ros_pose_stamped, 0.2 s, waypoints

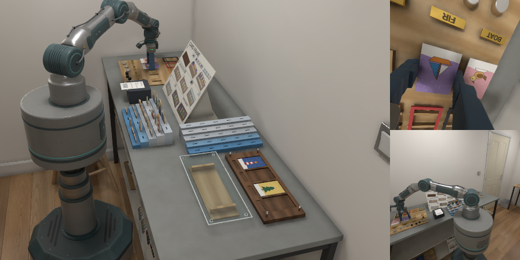R 393 686 26, -3 18 -98, -12 98 18, 71. Base. Camera 351 -1638 974, 12 85 -52, 99 -12 3
pose: {position: {x: 0.3932, y: 0.6862, z: 0.0257}, orientation: {x: 0.062, y: -0.994, z: -0.092, w: 0.010}}
gripper: {position: 0.0707}
base: {forward: 0.0000, left: 0.0000, turn_left: 0.000}

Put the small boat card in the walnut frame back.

pose: {position: {x: 0.3930, y: 0.6861, z: 0.0328}, orientation: {x: 0.061, y: -0.994, z: -0.093, w: 0.010}}
gripper: {position: 0.0689}
base: {forward: 0.0000, left: 0.0001, turn_left: 0.000}
